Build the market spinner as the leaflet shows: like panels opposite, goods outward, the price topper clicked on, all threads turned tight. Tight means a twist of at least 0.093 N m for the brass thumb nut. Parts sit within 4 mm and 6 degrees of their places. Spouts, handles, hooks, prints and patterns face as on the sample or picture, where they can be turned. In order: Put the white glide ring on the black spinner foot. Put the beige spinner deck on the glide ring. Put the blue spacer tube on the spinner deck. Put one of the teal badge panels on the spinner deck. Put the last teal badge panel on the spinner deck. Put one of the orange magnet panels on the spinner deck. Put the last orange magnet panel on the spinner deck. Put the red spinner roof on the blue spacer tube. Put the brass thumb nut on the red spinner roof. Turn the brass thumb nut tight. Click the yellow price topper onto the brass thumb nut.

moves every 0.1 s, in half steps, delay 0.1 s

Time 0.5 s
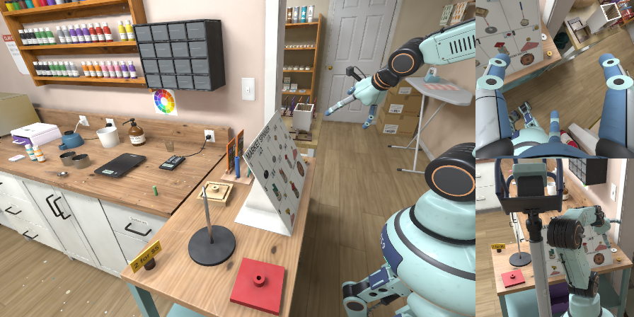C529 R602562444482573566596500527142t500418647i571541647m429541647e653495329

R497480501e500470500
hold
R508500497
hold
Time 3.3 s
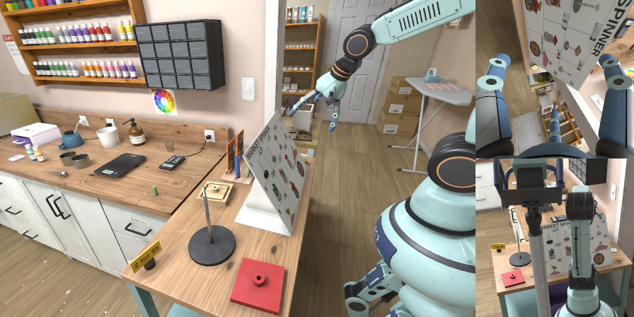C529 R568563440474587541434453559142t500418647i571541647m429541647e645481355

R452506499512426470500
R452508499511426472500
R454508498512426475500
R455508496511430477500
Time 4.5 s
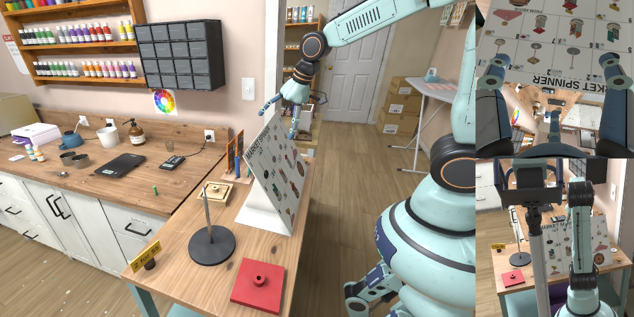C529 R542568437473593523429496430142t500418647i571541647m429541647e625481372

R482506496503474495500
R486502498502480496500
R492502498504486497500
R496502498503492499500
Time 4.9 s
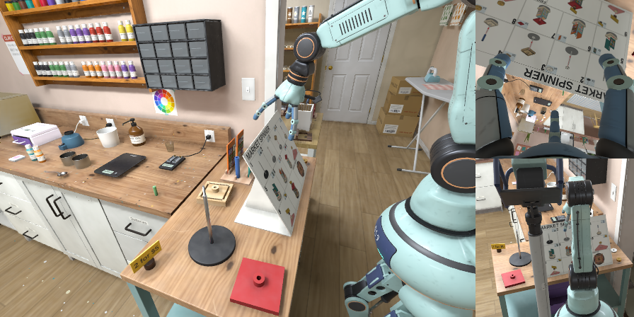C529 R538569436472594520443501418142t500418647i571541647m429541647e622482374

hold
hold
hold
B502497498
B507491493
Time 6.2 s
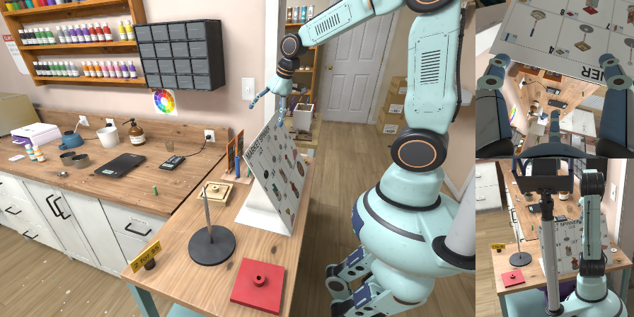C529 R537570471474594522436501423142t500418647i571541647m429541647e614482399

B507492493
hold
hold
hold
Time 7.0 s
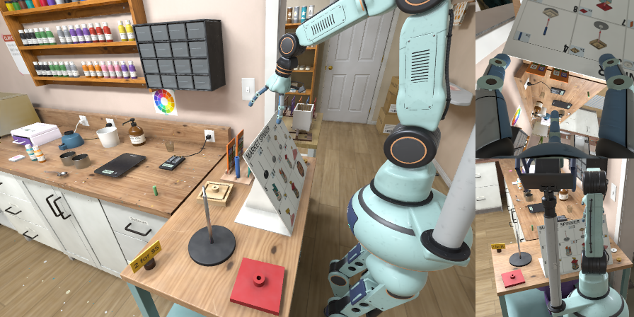C529 R537569476475594523435501424142t500418647i571541647m429541647e612482405

R507504508t500507500i494497500m506497500
R515510520500498500500t500512500i490494500m510494500
R528518538499496497500t500511500i490494500m510494500
R540528555500496496500t500509499i491495499m509495499
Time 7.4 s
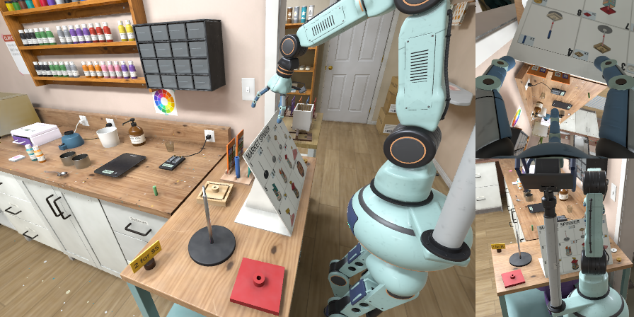C529 R539571479475594523436501424129t500427647i563536647m437536647e612482406

R545536568502494492500t500506500i491495500m509495500
R548542576504494491500t500505500i490495500m510495500
R549546577504492491500t500505500i490494500m510494500
R548550576504492491500t500507500i490494500m510494500
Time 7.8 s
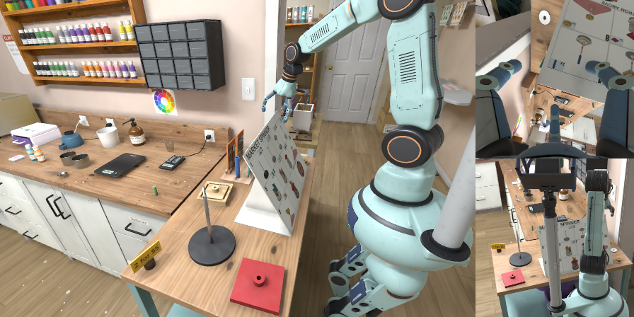C529 R549579494479595523439505421107t500436647i552530647m448530647e608484413

R544556574504492491500t500508500i490494500m510494500
R540564568503490490500t500508500i490494500m510494500
R537576558503488490500t500508500i490494500m510494500
R530586543503486490500t500508500i496497500m504497500
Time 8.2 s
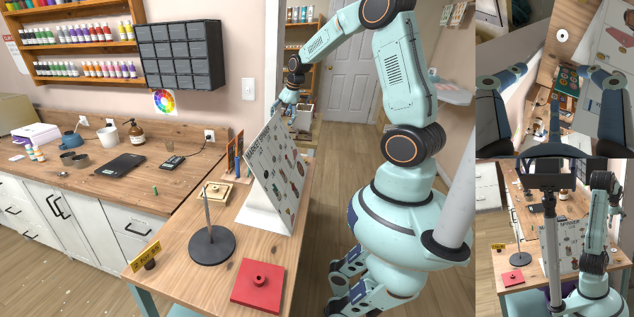C529 R559592510484596522446510416082t500445647i540523647m460523647e604489426

R525594527501486489500t500509500i495497500m505497500
R517596515499484488500t500511500
R513596506493484488500t500503500i495497499m505497499
R507590499485484486500t500514497i480489494m520489494
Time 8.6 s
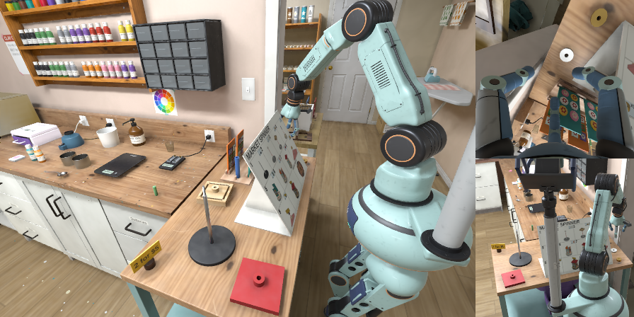C529 R564613515489597520458513410065t500457647i534519647m466520647e599496439

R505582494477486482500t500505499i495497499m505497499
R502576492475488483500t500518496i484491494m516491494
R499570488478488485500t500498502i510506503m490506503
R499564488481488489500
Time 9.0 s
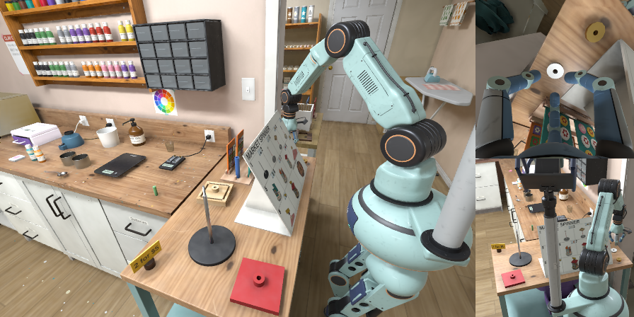C529 R565631513500600502468502405036t500470644i520512643m480512643e593508452

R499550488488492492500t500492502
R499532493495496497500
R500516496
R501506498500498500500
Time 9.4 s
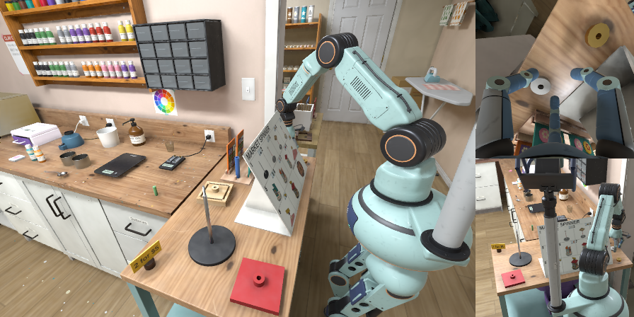C529 R565640511505600495473496404059t500462647i532519647m468519647e589516458

hold
hold
R496500505502510501500
R491504509503520504500
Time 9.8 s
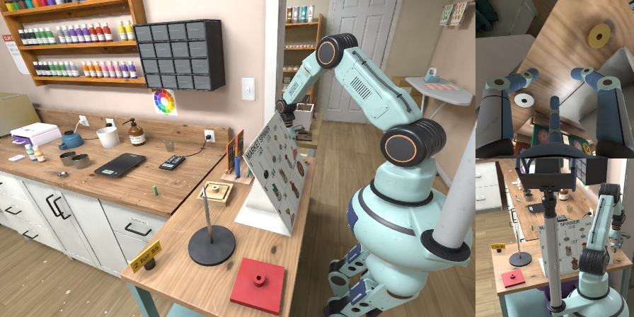C529 R565641511505600495473496404060t500462647i533519647m467519647e589517458

R489506514504528506500
R488508516504532506500
R485510517505534504500
R485510517505534504500
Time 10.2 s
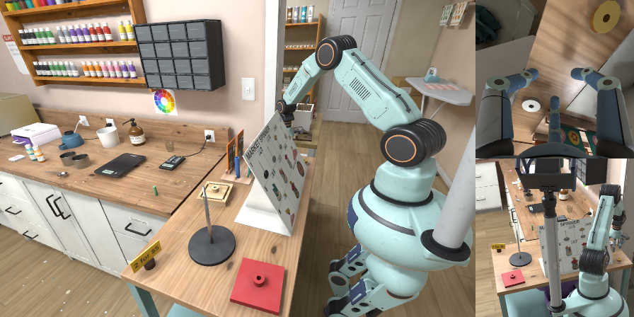C529 R562642514500600497453498412060t500462647i533519647m467519647e589518459

R485508517505536507500
R486506515505534507500
R487506514504530506500
R490506511503522504500
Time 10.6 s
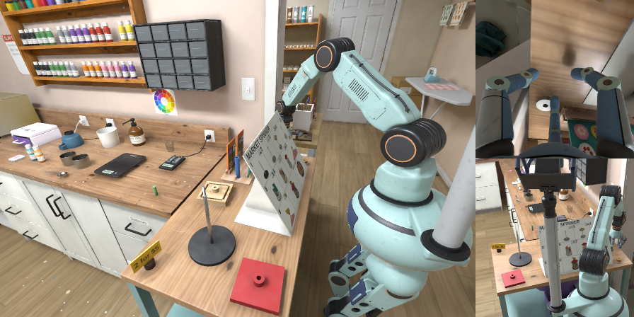C529 R559644518496600501432498426060t500462647i533519647m467519647e588520460

R495504506501512503500
hold
hold
hold
R500500500500502500500t500488500i510506500m490506500
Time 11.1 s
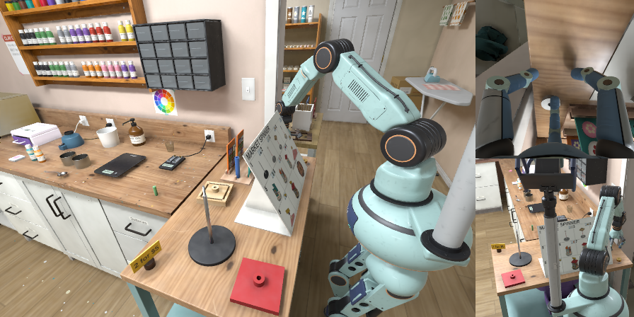C529 R558644519494600502427497432060t500462647i533519647m467519647e588521461

Rt500476500i520512500m480512500
R500498500501502498500t500471500i529516500m471516500
R501496498501502498500t500478500
R501494498500504500500t500486500
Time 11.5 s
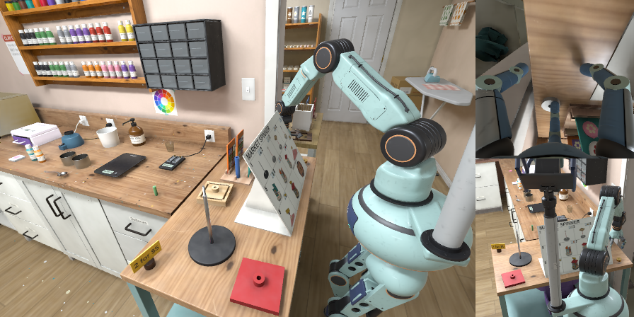C529 R558644519495600503426498433102t500440647i551529648m449529648e588521461

R501496498500506500500i504503499
R501496498498506499500m499501499
R498496499498506499500t500500499
R500496500500506500500
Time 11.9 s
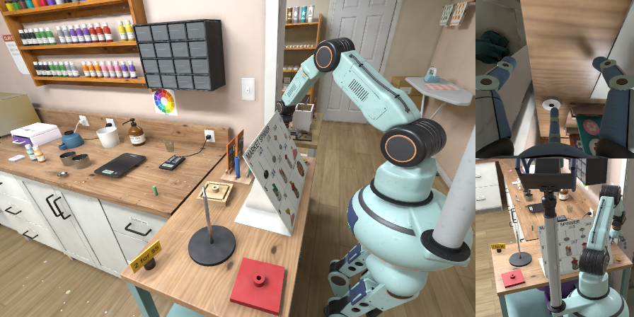C529 R558643519495600502423498436130t500426647i563536647m437536647e588520460

R501498498500508500500
R501500498498508499500
R501500498498506499500
R501500498500506500500
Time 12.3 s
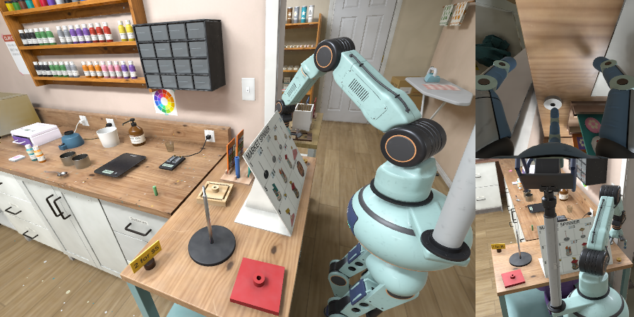C529 R558643518495600502420497440130t500427646i563537647m437536646e588520460

R501500498501508498500
R499500497499508497500
R499500497498506499500
R500500500500506500500
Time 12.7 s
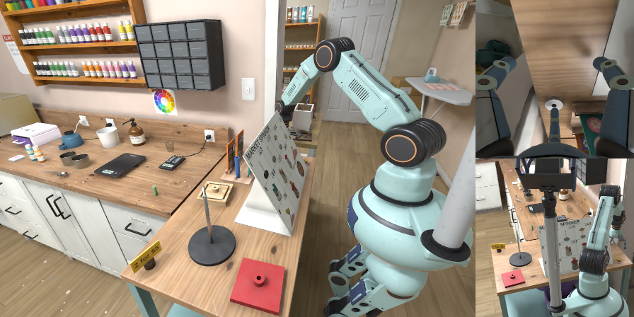C529 R558643518497600502417498444130t500427646i563537647m437536646e588520460

R500500500500506500500
R501500498500504500500
R501500498500504500500
hold
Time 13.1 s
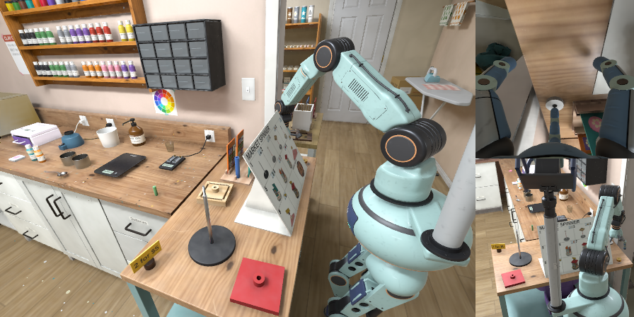C529 R558643518497600502415498448130t500427646i563537647m437536646e588520460

R500500500498502499500
hold
R500500500500500500500
hold
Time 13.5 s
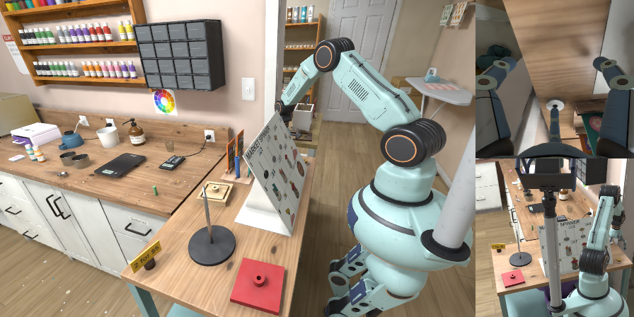C529 R558643518497600501414498449130t500427646i563537647m437536646e587520460

hold
R500502500t500496500i504502500m496502500
R499506502
R497508501
R497508501
R500508500
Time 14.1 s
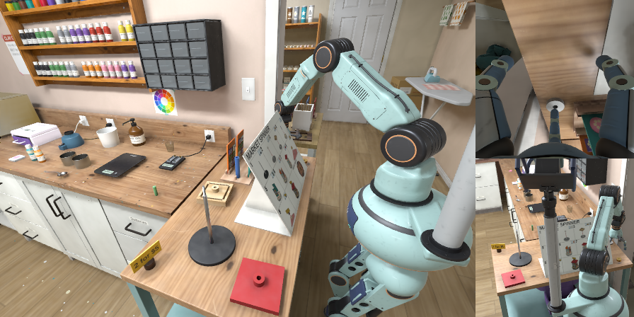C529 R558644518497600501414498449138t500423646i567539647m433538646e587520460

R500508500
R500508500
R500506500
R500500500
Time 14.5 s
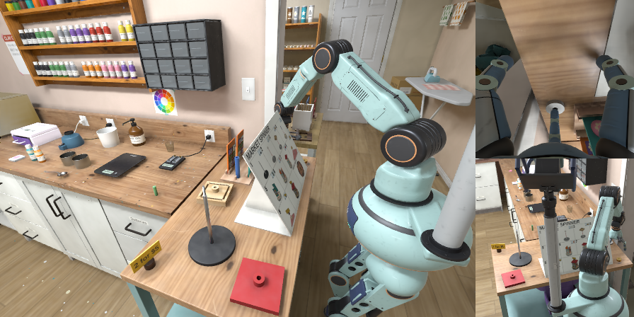C529 R558645518497600502414498449139t500423646i567539647m432539646e587521461

R500498500m502499501
hold
hold
hold
hold
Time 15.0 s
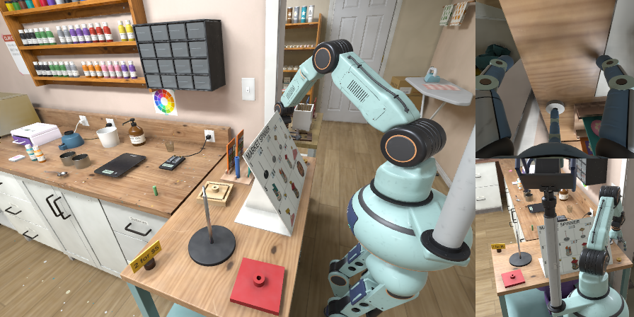C529 R558645518497600502414498449139t500423646i567539647m433538647e587521461

hold
R501502498t500506500i495497500m506497500
Rt500512500i490494500m511494500
R504502497t500511500i490494499m511494500
R506504496t500508500i491495499m512493500
R508504497t500505501i490494500m512493501
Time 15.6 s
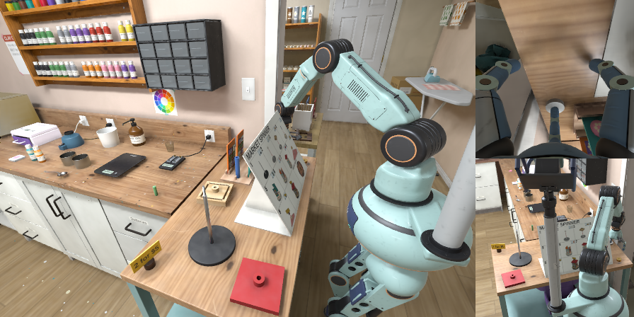C529 R558645517496600502414498449116t500434646i557533647m442533646e587521461

R509500495t500504500i489494500m512493500
R510500494t500505500i489494500m499501500
R510500494t500507500i489494500m496503500
R512500494t500508500i489494500
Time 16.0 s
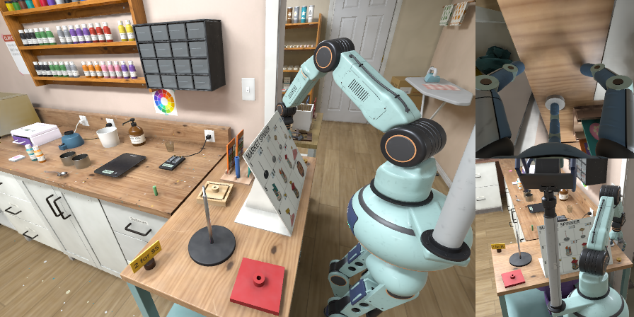C529 R560645516497600502414498449097t500440647i545526646m449529646e588520460

R512500493t500509500i490494500
R512500493t500509500i496497500
R514500494t500508500i496498500
R514502494t500511500
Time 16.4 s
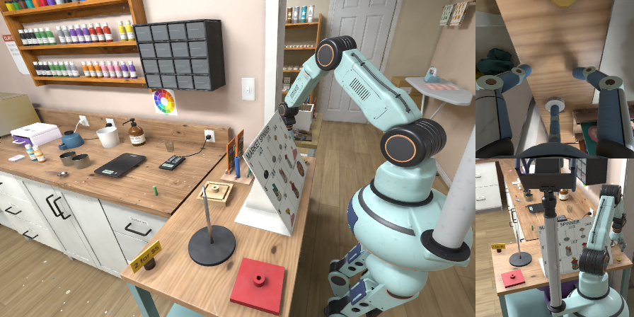C529 R563645515497600502414498449086t500451647i535520646m446532646e589519460

R514502494t500503500i495497500m506496501
R515500492t500502500i493496499m510494501
R515500492t500503499i491494498m512492500
R512500493t500505499i492495498m510494500
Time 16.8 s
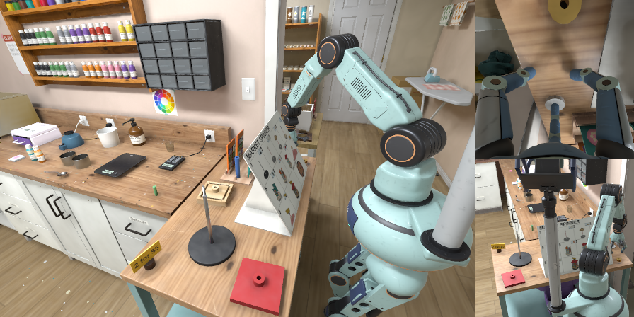C529 R566645513497600502414498449073t500457647i529517646m451528647e590517459

R512502494t500506499i494496499m508496500
R512502494t500506499i495497499m506497499
R510500494t500505499i495497499m506497499
R510500494t500505500i495498500m506497500
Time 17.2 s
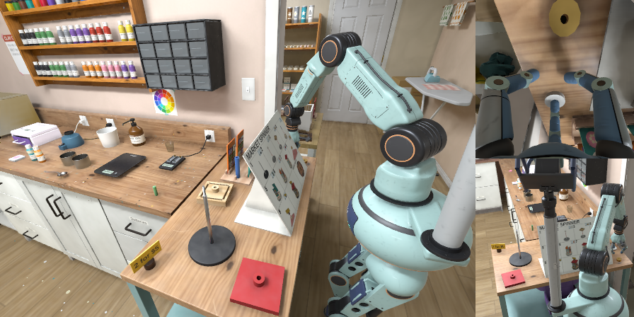C529 R569646512497600502414498449055t500465645i522512644m460523646e592516459

R509500495t500497502i512507503m507495501
R506500496m507496501
Rm506496501
R503502499t500498500i505503500m505497500
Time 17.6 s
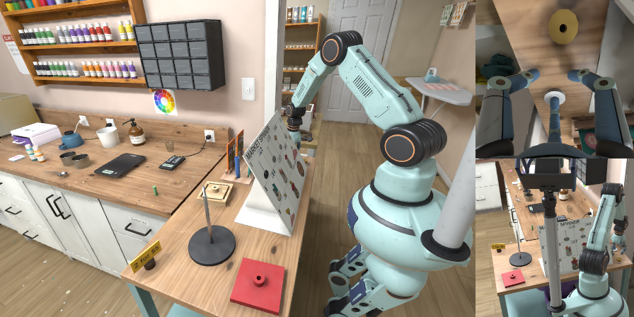C529 R570645511497600502414498449057t500463647i530517647m467519647e592515459

hold
Rm502499500
Rm501500500
Rm499500500
Rm499501500
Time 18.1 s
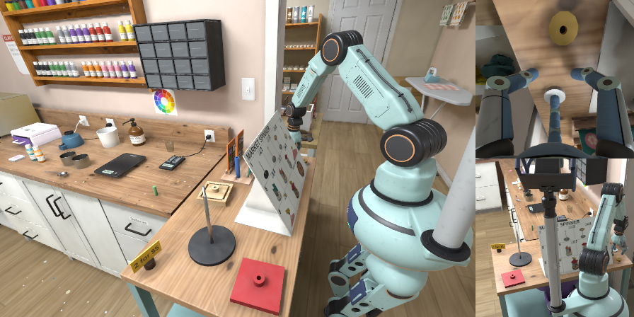C529 R570645511497600502414498449058t500462647i533519647m470517646e593515459

Rm498501500
Rm497502500
hold
Rm497502500
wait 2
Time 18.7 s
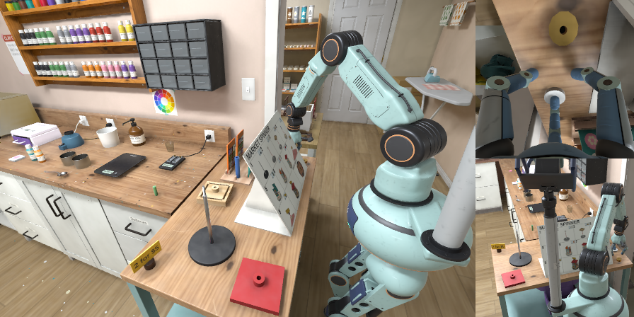C529 R570645511497600502414498449059t500462647i533519647m468518646e592515459

R500500500
R500492500m499501501
R500484500
R496478500498496499500
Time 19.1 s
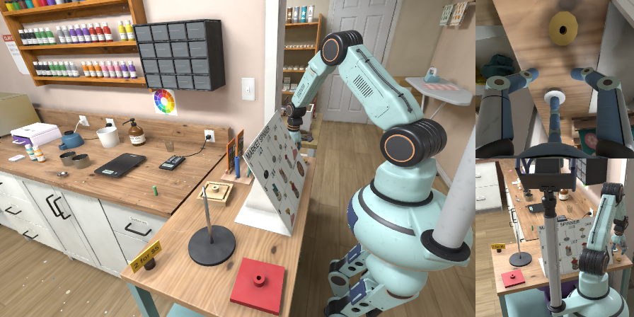C529 R570645511497600501414498449061t500462647i533519647m466520646e593515458

R490476502496490498500m501499500
R480484504495480497500
R471492504491472496500
R470498503490472493500
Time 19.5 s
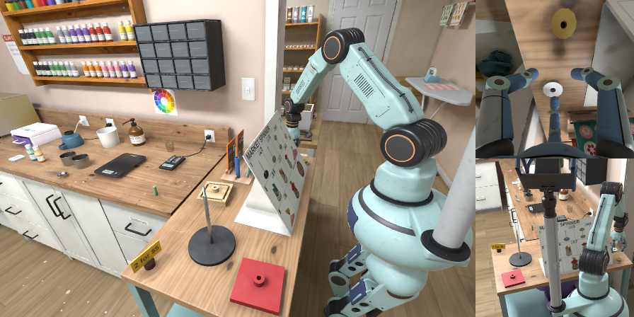C529 R568640511498600499418498442061t500462647i533519647m466519647e592514457

R476498504494478495500
R488500501496488498500
R496500500
hold
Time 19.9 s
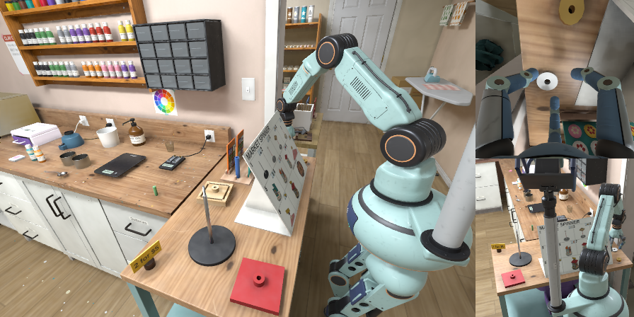C529 R563640512502600494429497430060t500462647i533519647m467519647e589517458

hold
hold
R500504500
R497508501500498500500
R497510501
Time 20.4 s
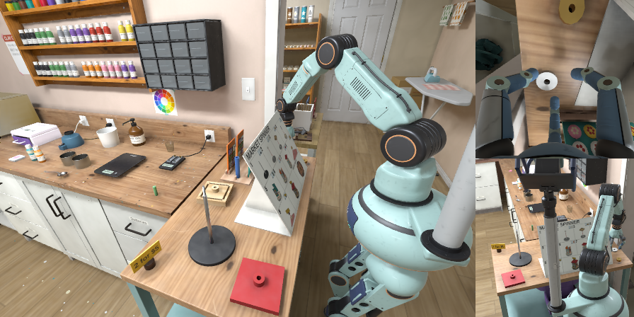C529 R563641512502600494429497430060t500462647i533519647m467519647e589517459

R497510501500500500500
R497510501
R500510500
R500510500
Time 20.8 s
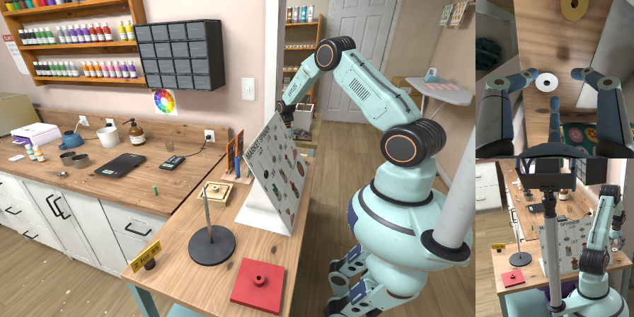C529 R563643512502600494429497430060t500462647i533519647m467519647e588519459

R500510500
R499510502
R499510502
R500510500
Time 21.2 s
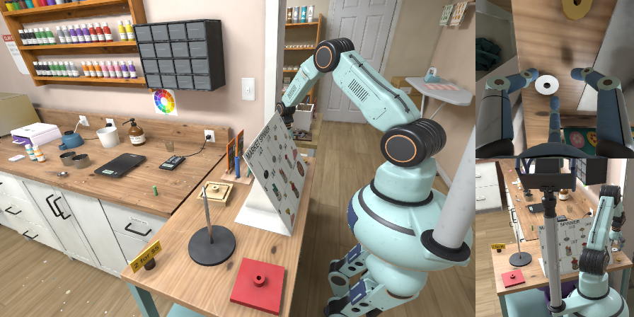C529 R563645512502600494429497430060t500462647i533519647m467519647e588520460

R501510498
R500508500
R500500500
hold
hold
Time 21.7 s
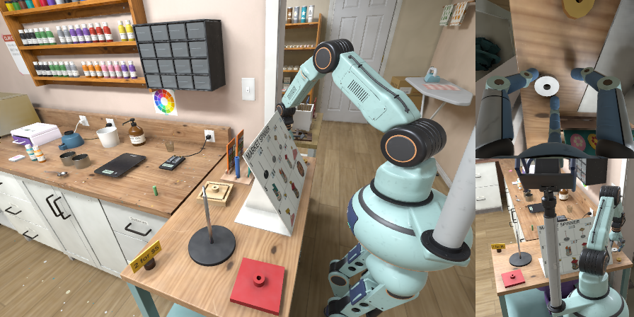C529 R562646512502600494429497430060t500462647i533519647m467519647e587521461

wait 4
R500502500t500505500i496497500m505497500
hold
Rt500505500i495497500
Rt500502500i498499500
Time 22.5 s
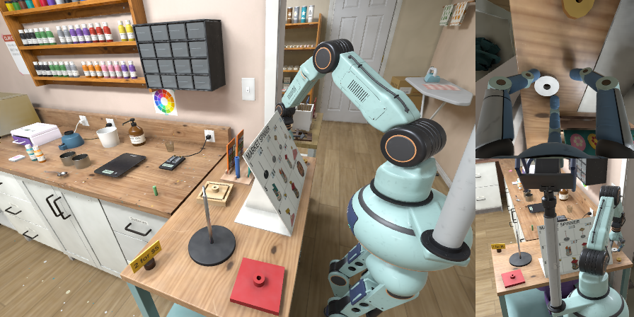C529 R562646512502600494429497430054t500466647i530517647m469517647e587521461

Rt500506498i493496498m508496498
Rt500511496i487493495m514492495
Rt500513496i485492494m515491494
Rt500509498i492495497m510492496
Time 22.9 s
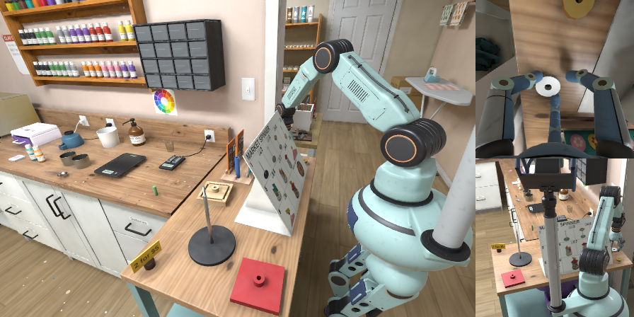C529 R563646512502600494429497430041t500470646i523513645m475516646e587521461

Rt500506499i500500501m505491498
Rt500504499i505503503m502491499
Rt500503500i506504503m500493500
R500498500t500501500i506504503m500495500
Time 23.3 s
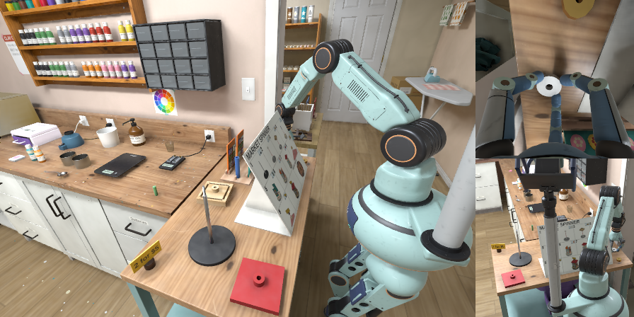C529 R562646512502600494429497430036t500471646i517510643m476517646e587521461

R500486500i505503502m500496500
R503470499t500501499i504502501m500497499
R509444500m501498499
R516418499500498500500i502501500m501499499
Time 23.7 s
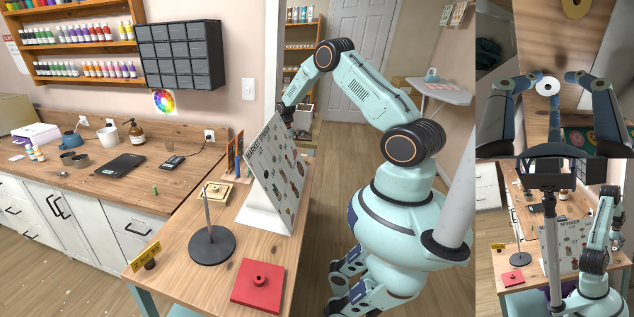C529 R563643512502600494429497430043t500470647i523513646m473515647e588519460

R524402496500496500500t500501500
R531398491500494500500
R534396481498494499500i501501500m501499500
R533400469498494499500
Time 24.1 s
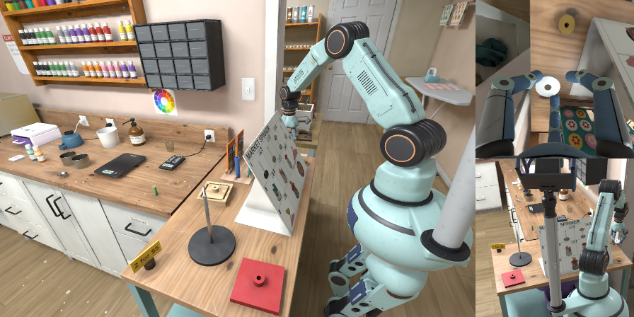C529 R568623511502600494431497428045t500469647i525514646m473516646e594507451

R527402458500494500500
R521404448500492500500
R508410437498490499500
R495418427499490497500
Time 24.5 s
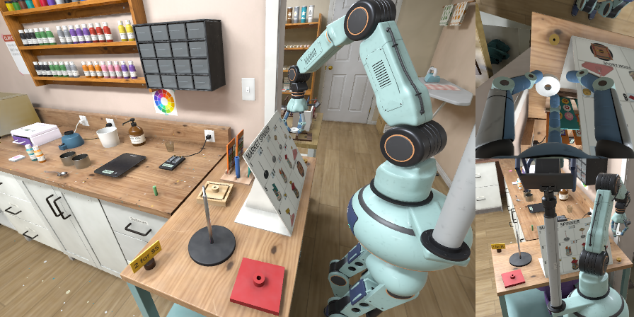C529 R573602502502600495435497424046t500469647i526515646m472516647e602494437

R478430421499490497500
R463438416498488499500
R450448414498488499500
R444456413498488499500
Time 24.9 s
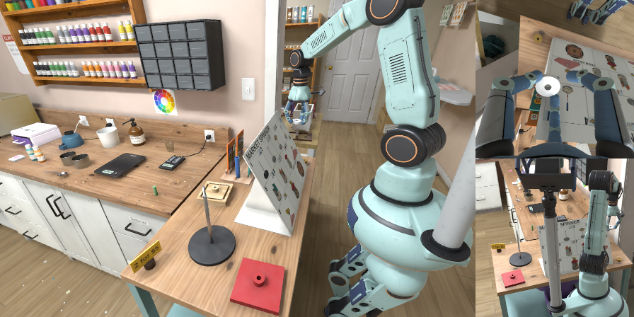C529 R570585485503600495441498419046t500469647i526515646m472516647e607486420

R440460413498488499500
R438466412497488501500
R433470412497488501500
R433472412498488499500
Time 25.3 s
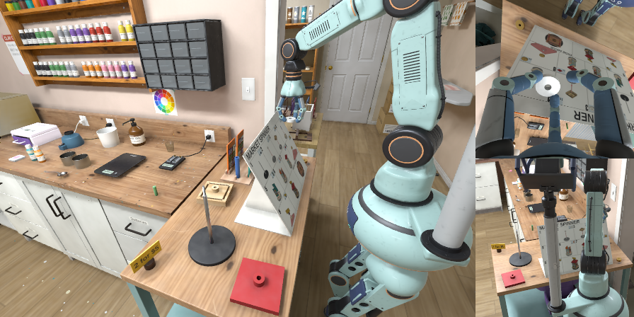C529 R557577467504600495448498415046t500469647i526515646m472516647e609483409

R431476413500488500500m501499500
R429478413499488502500
R430482415497488501500
R428484414497488501500
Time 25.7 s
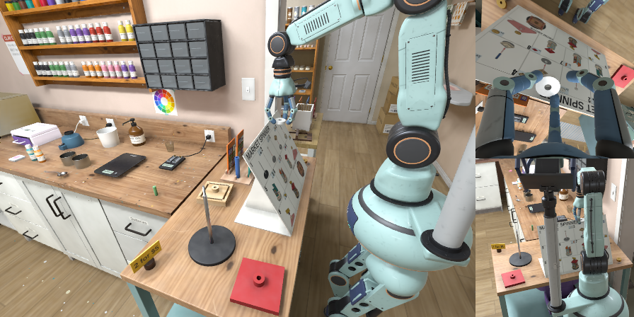C529 R543571448505600496456499410046t500469647i526515646m472516647e609482404

R424488413497488501500
R424490413497488501500
R427494416497488501500
R426496413499488502500m502500499
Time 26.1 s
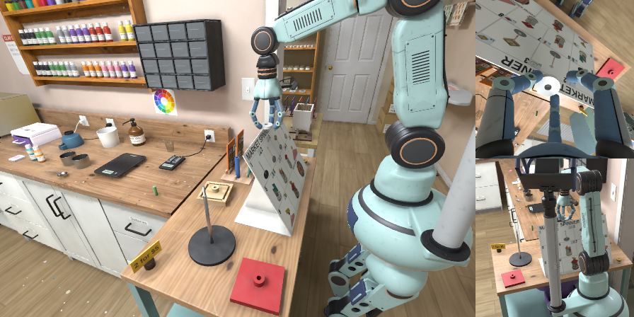C529 R527568429505600496464498407046t500470647i526515646m472516647e603484403

R424502413499488502500
R424506413497488501500
R427512416497488501500m501499500
R427520416497488501500m500498500
